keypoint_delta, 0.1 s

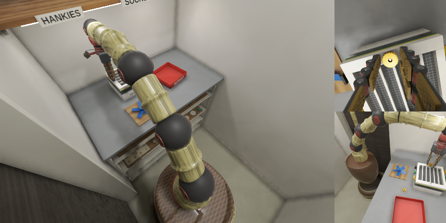R -346 567 698, 0 100 0, -45 0 89, 34. Base. Camera 1512, 0 80 60, 100 0 0

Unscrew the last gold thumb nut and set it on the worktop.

R501501500492499516507499483 B500500500
